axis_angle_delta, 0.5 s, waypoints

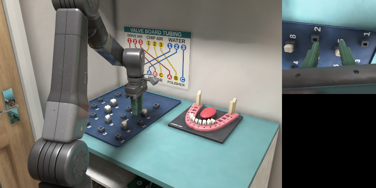R 519 94 99, 0 -1 -100, -99 -16 0, 38. Base. Camera -256 -512 595, 73 55 -40, 59 -81 -4

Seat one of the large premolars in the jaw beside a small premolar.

position: -3.3 5.2 -2.8; rotation: 0.01 0.01 -1.00 10.9
base: 0.0 0.0 0.0
